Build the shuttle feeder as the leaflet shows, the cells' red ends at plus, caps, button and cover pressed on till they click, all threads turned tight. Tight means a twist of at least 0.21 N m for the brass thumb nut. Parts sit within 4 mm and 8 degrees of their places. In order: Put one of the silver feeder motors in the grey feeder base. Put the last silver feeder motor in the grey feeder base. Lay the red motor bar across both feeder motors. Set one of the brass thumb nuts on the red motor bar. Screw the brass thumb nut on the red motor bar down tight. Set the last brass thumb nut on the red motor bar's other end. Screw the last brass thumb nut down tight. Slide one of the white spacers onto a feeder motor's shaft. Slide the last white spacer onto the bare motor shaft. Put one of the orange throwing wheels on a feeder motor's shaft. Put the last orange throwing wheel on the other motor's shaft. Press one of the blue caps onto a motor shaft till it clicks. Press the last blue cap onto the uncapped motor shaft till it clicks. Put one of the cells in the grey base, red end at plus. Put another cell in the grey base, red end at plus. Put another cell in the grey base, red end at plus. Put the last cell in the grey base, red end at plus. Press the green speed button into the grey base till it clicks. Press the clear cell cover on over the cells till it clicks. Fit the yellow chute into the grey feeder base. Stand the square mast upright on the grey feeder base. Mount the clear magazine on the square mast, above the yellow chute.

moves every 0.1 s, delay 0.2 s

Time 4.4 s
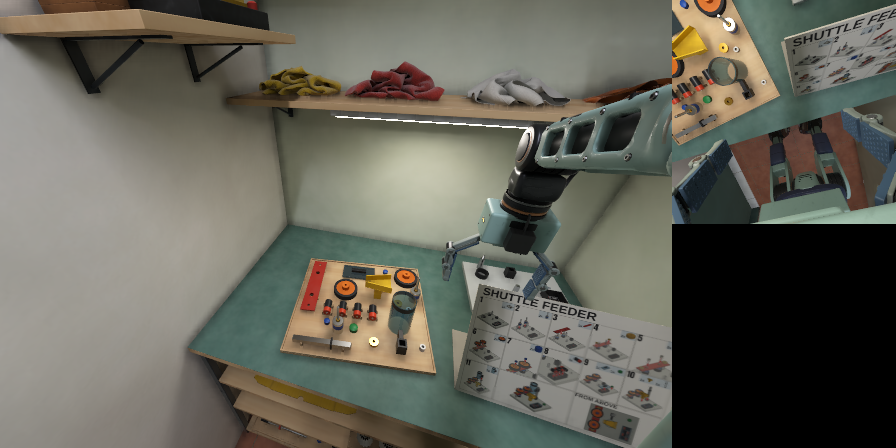C534 R575597336500600500594500466138e544506257

hold
hold
hold
hold
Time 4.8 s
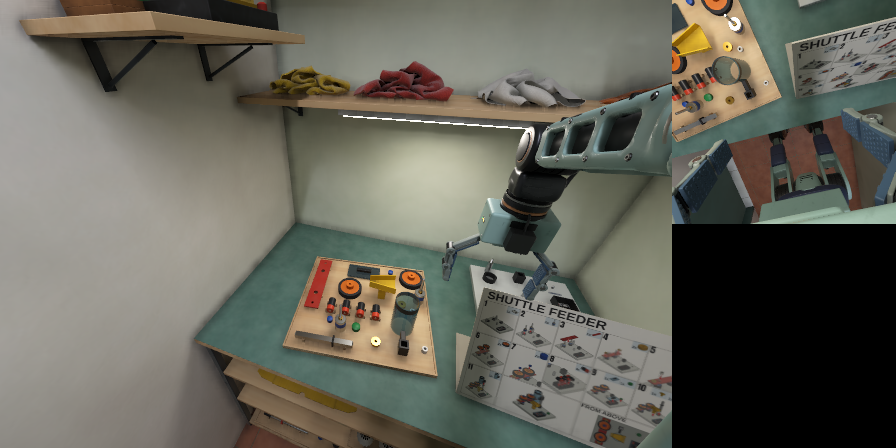C534 R575597336500600500594500466138e544506257

R500494506
R500488514500500500494
R499488529501500500500
R499492542502500499460
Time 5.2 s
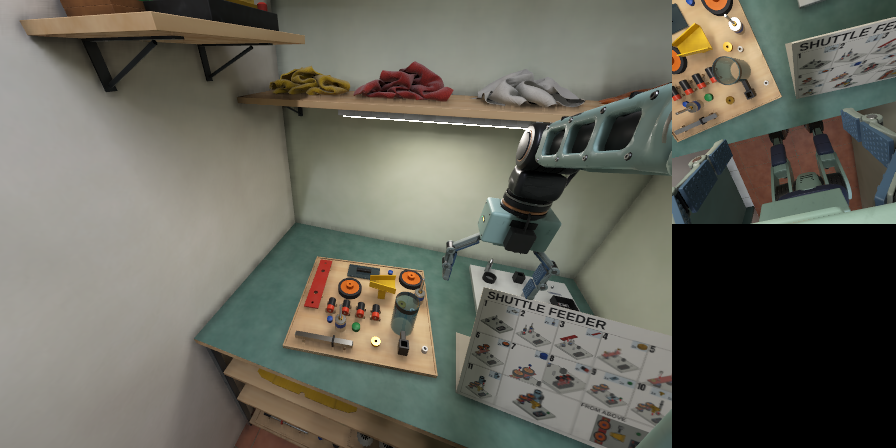C534 R575596337500600500594500466138e544506258

R499497551503500499462
R499501554504500499460
R498505554506500498460
R498510553507500498460
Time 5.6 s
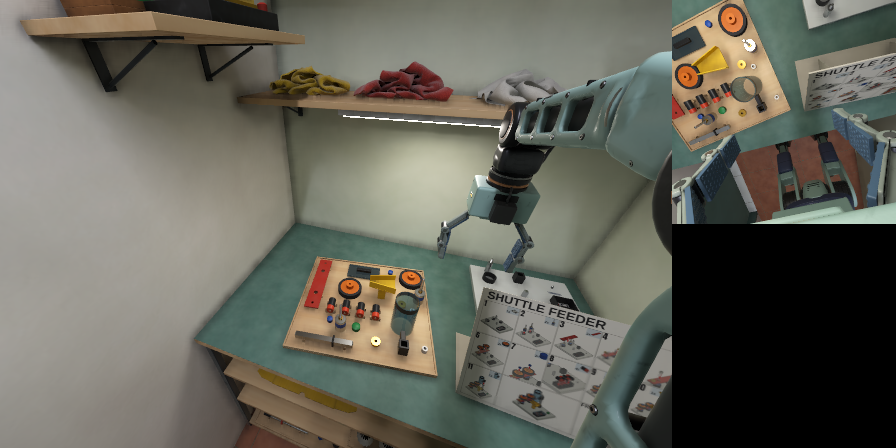C534 R575593354501600502594500466115e547509270

R499517551507500498465
R500524547507500498500
R499533541507500497500
R499541534507500497500
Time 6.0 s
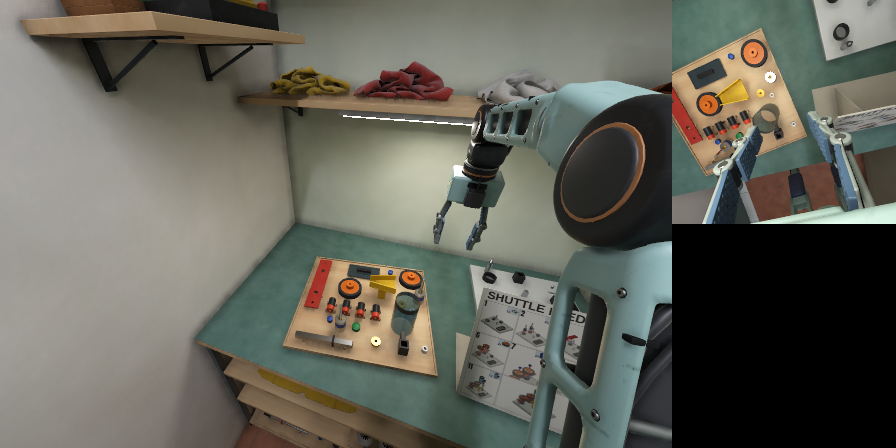C534 R574597377504599509594500466058e550516286

R500548526507500498500
R501551519507500498500
R501552512506500498500
R500553508505500498500
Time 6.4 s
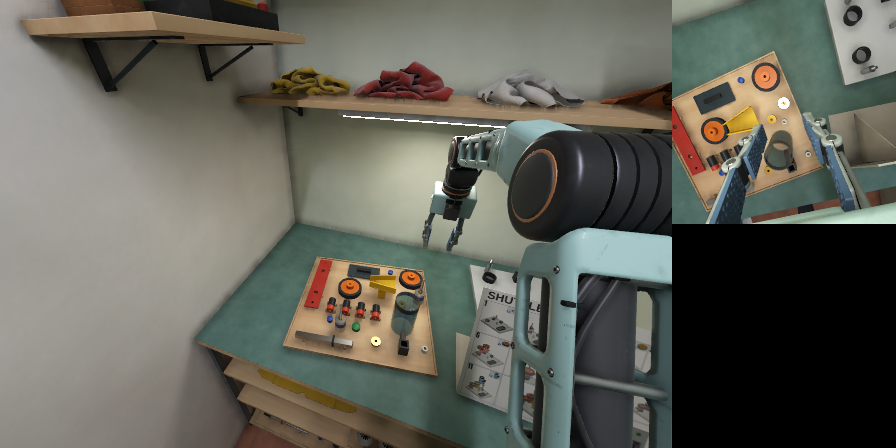C534 R574614392507598518594500466052e551524297

R501550505504500499500
R501545502503500499500
R500535500
R499521500
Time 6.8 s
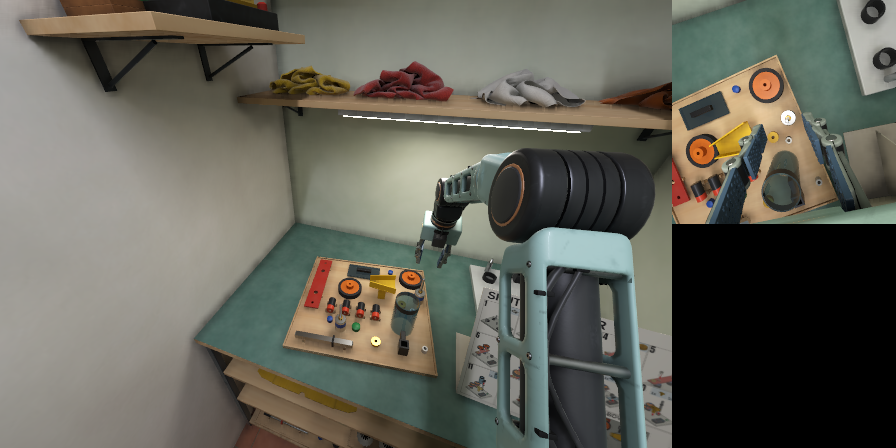C534 R574636397509597524594500466052e551529303

R500510499
hold
hold
hold
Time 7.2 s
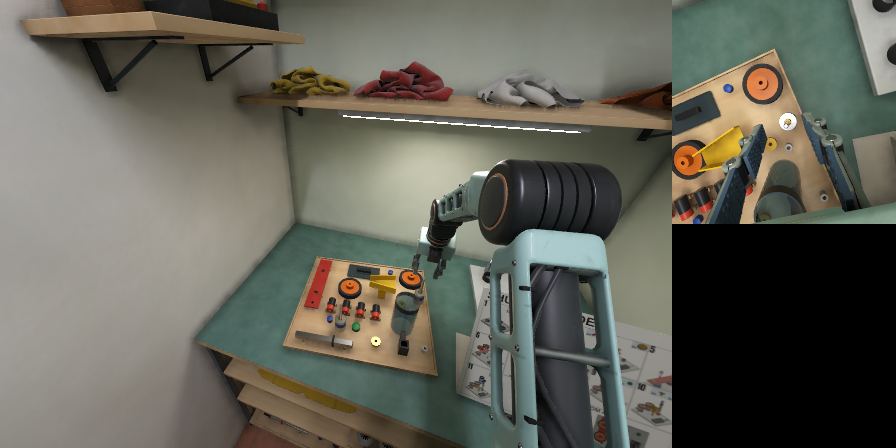C534 R574647397510596525594500466052e551532307

R500507500
R500516500
R500527500
R500533501
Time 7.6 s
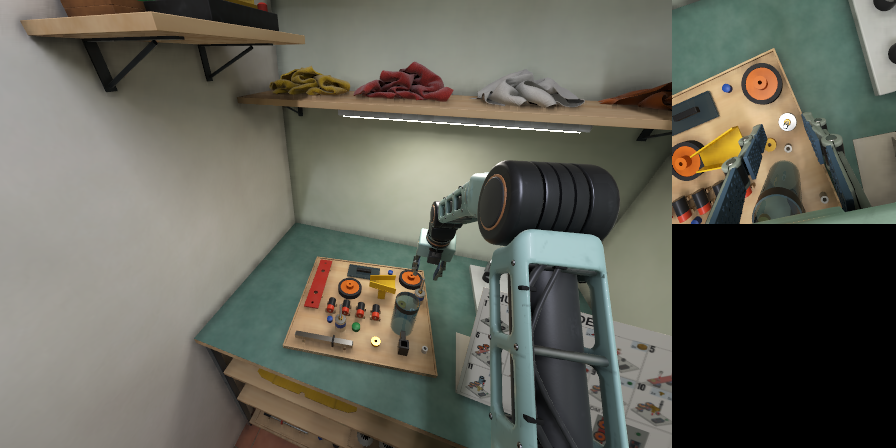C534 R574649397510596526594500466052e551533307

R500538500
R500537500
R500532499
R500524500
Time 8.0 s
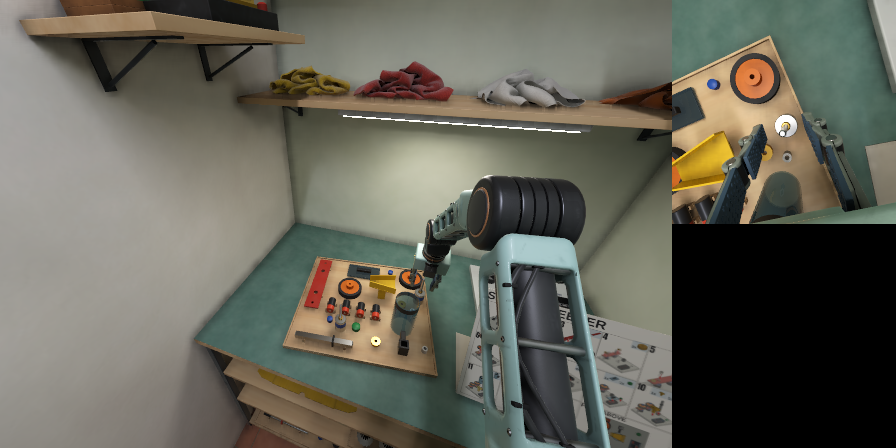C534 R574664397510596525594500466052e552539312

R500516500
R501509500
R501504500
hold
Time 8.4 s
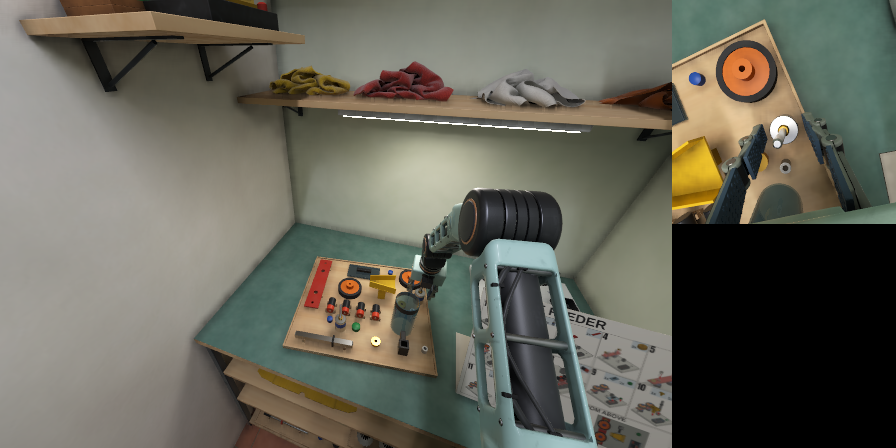C534 R574674397510596525594500466052e553545317

hold
R499499500500500500460
R500499500500500500460
R500500500500500500460
R500500500500500500460
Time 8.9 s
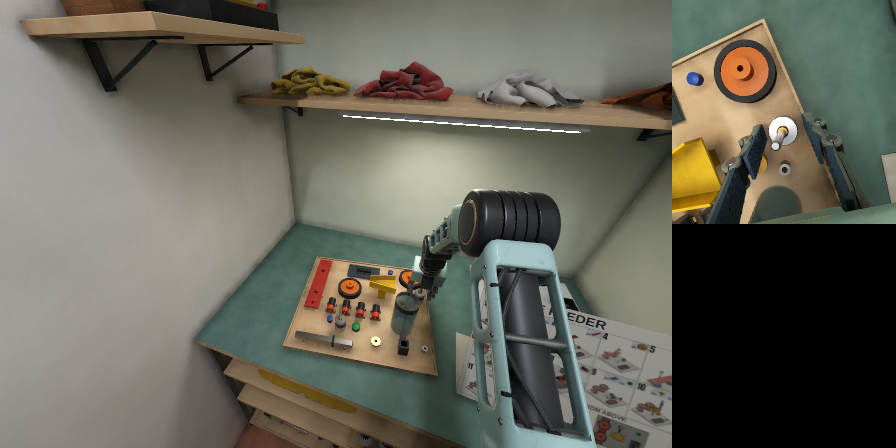C534 R574674397510596526594500466052e553546317

R500500500500500500464
hold
hold
hold
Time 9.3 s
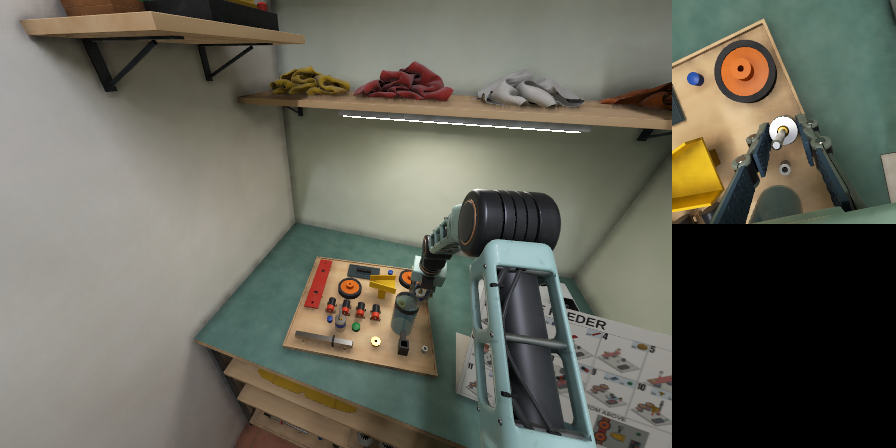C534 R574674397510596526594500466035e553546317

R500491500
R501481500
R505467500
R510457499
R520454498
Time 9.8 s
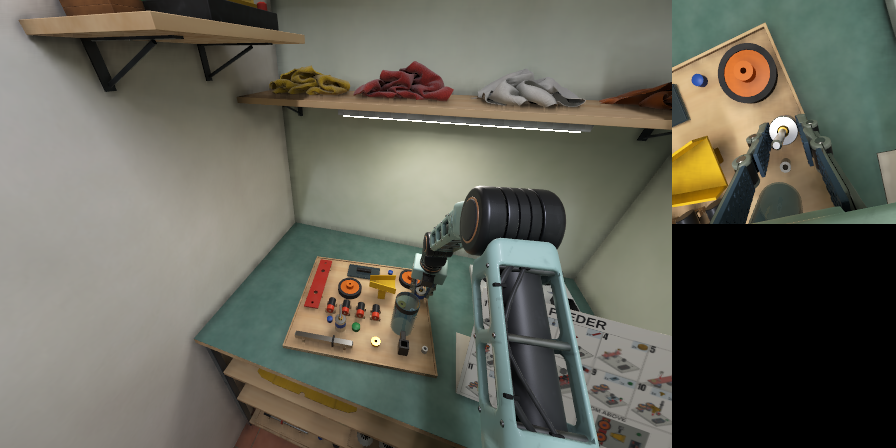C534 R574671397510596526594500466035e553544316

R531459498
R541470499
R548478499
R551486498
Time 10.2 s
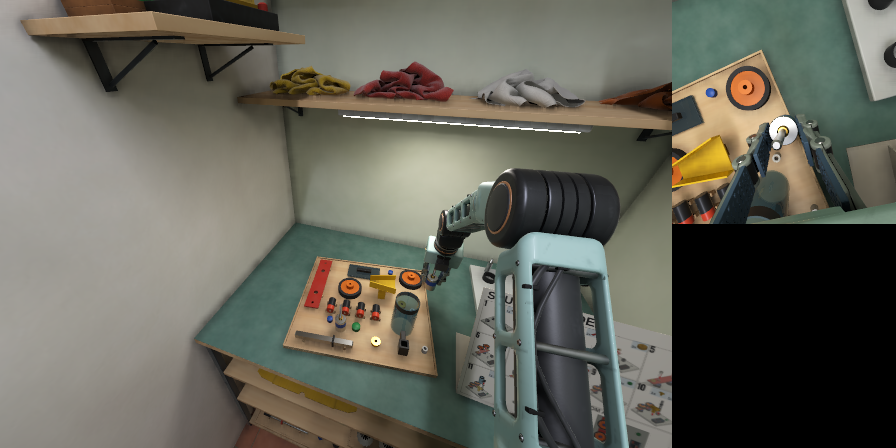C534 R583652396510596526594500466035e557535308

R552491497
R553495497
R554497498
R552500498
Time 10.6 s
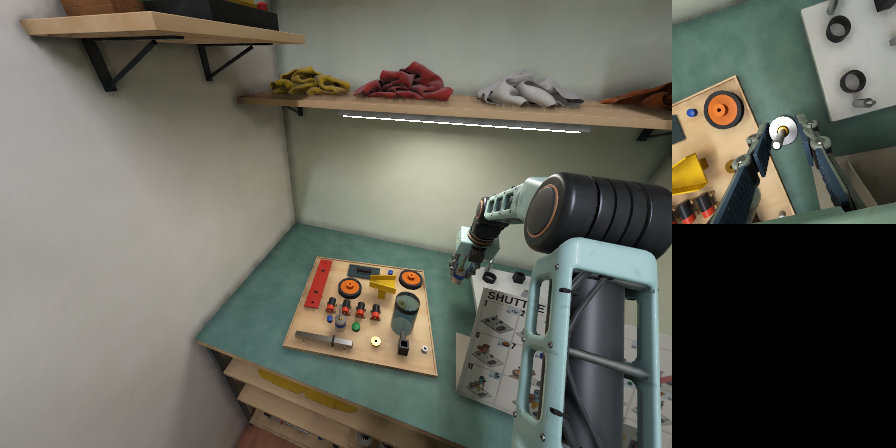C534 R604645395509596525594500466035e568537306

R552502498
R550505498
R544509498
R528512499
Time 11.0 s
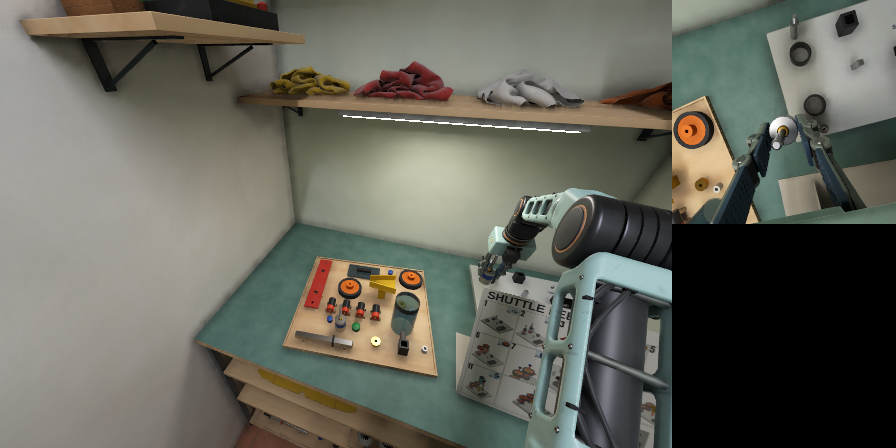C534 R625645394509596525594500466035e580545306

R514511500
R505506500
hold
hold
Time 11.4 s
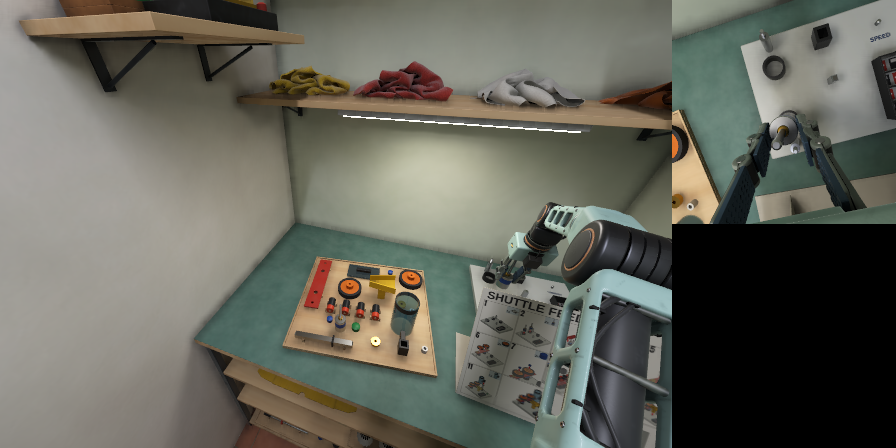C534 R641650393509596525594500466035e588554307

hold
hold
hold
R499508500
R499517500
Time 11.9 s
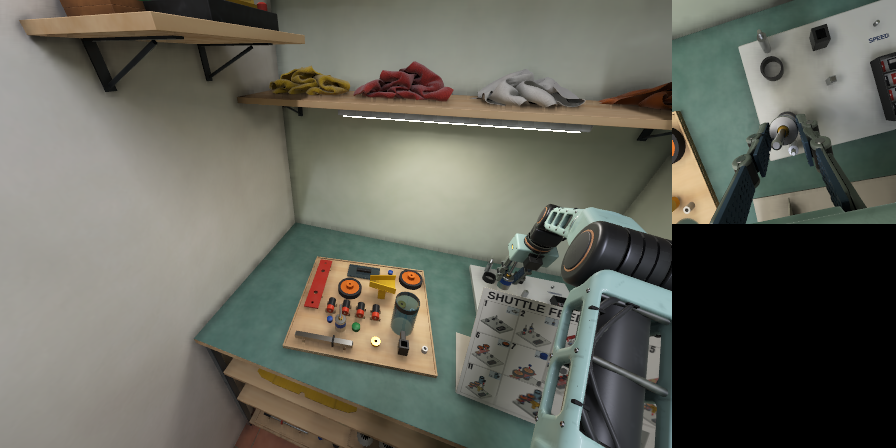C534 R641651393510596526594500466035e588554307

R499526500
R500529500
R500524500
R500518499
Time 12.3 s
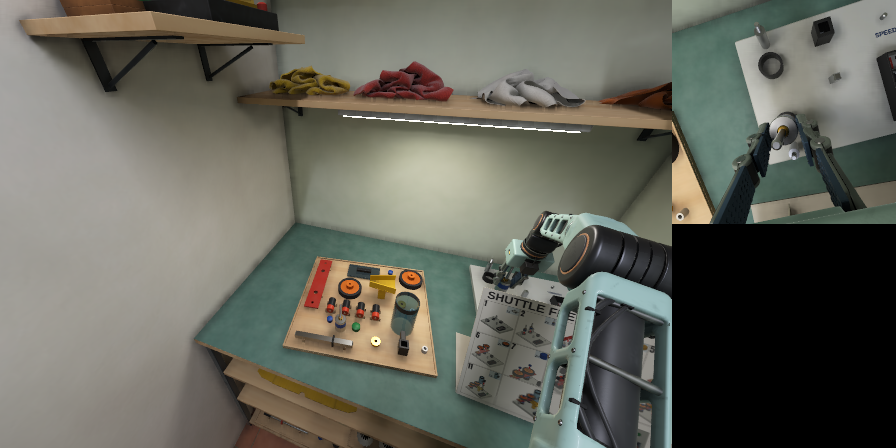C534 R641657393509596525594500466035e589557308

R500512499
R500508499
R500503500
hold
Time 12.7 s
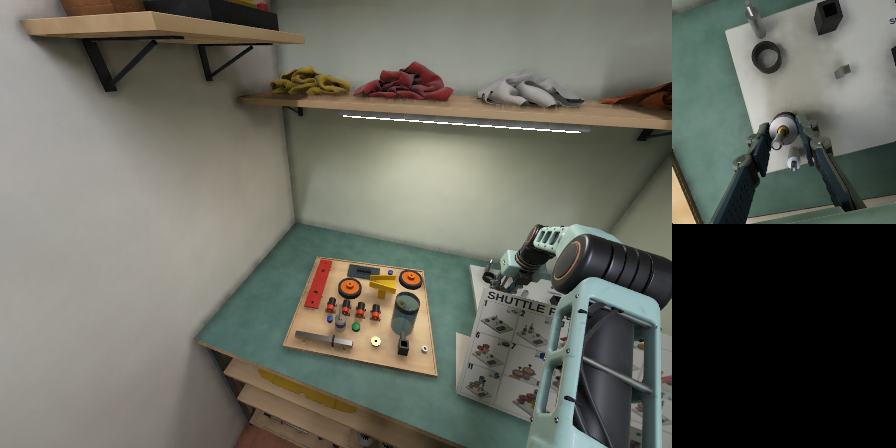C534 R641666393510596526594500466035e590561309

hold
R500504500
R500508500
R500509500
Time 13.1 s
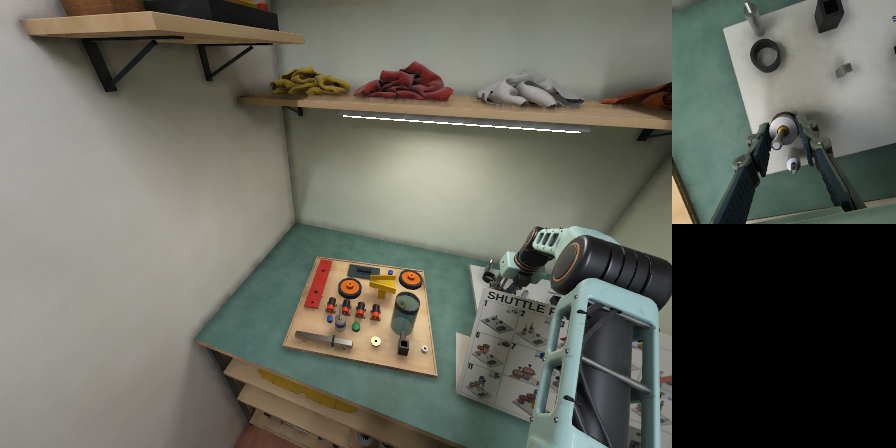C534 R641667393510596525594500466035e590562309

R500506500500500500511
R500503500
hold
hold
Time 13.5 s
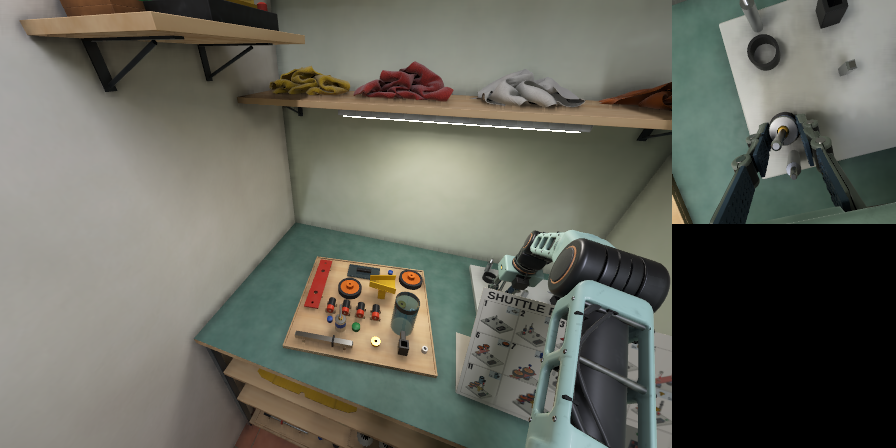C534 R641671393510596526594500466039e590564310

hold
hold
R500492500
R500482500
R500474500
